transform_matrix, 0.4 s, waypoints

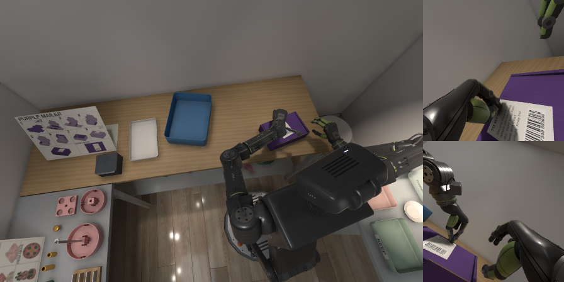R 364 -375 149, 83 17 -53, 54 4 84, 47, tips 13 7 124, 24 69 126, 7 69 125, -10 40 66, -21 39 60. L 490 -250 88, 25 -20 -95, -73 60 -32, 0, tips 16 -48 122, 26 -47 124, 6 -49 123, -10 -43 56, -22 -42 51. Base. Camera 48 309 1130, 40 -12 -91, -35 -94 -3
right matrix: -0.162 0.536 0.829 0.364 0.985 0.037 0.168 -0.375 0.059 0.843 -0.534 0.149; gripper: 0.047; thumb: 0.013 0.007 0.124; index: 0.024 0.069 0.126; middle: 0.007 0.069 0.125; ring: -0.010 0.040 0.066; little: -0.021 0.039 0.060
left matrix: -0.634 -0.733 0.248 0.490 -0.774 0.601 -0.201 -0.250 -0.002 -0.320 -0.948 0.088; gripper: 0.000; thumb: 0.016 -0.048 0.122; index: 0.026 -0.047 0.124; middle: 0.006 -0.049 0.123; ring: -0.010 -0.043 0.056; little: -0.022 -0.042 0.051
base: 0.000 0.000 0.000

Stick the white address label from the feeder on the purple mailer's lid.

right matrix: -0.104 0.568 0.817 0.362 0.995 0.061 0.084 -0.404 -0.002 0.821 -0.571 0.165; gripper: 0.031; thumb: 0.015 0.024 0.124; index: 0.023 0.070 0.126; little: -0.021 0.039 0.059
left matrix: -0.631 -0.737 0.241 0.490 -0.776 0.600 -0.196 -0.248 0.000 -0.311 -0.950 0.081; thumb: 0.019 -0.072 0.108; index: 0.019 -0.036 0.118; middle: 0.004 -0.035 0.116; little: -0.021 -0.041 0.052
